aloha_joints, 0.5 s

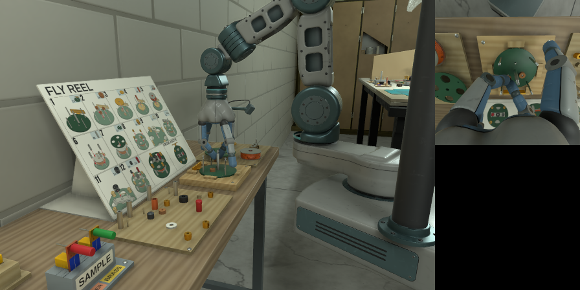R joints -5 -22 -2 131 0 52 -49, 467 140 60, 0 0 -100, 24 97 0, 0, tips 0 -6 157, 98 0 156, 0 8 157, -97 0 156. Torso joints 584. Base. Camera -233 713 317, 75 -62 -25, -64 -77 -1
[-0.089, -0.381, -0.037, 2.280, -0.006, 0.901, -0.850, 0.00, 0.000, -0.006, 0.157, 0.098, 0.000, 0.156, 0.000, 0.008, 0.157, -0.097, 0.000, 0.156, 0.584, 0.000, 0.000, 0.000]

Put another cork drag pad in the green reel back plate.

[-0.090, -0.382, 0.000, 2.306, -0.005, 0.837, -0.849, 0.00, 0.000, 0.003, 0.152, 0.097, 0.000, 0.156, 0.000, -0.006, 0.149, -0.097, 0.000, 0.156, 0.584, 0.000, 0.000, 0.000]
